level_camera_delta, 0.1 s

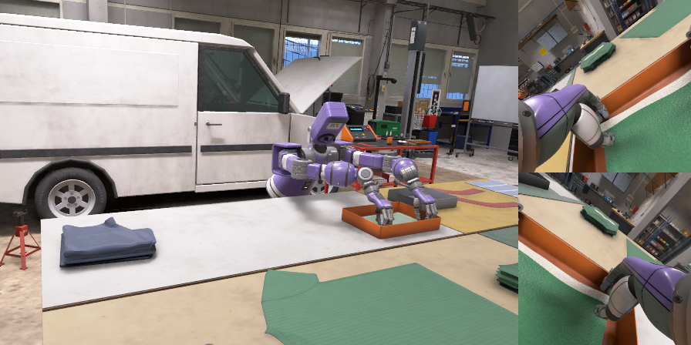R 561 572 1686, 5 99 -11, 45 -12 -88, 29, tips 15 25 124, 21 69 125, 4 69 125, -12 70 121. L 770 572 1793, 6 99 -11, -45 12 88, 30, tips 15 -25 124, 21 -69 125, 4 -69 125, -13 -70 122. Base. Camera 615, 1 22 98, 100 -5 0

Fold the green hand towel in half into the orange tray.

R500483499500500500501t500500500i500500500m500500501r499500501 L500483499500500500499t500500500i500500500m500500500r500500500 B500500500
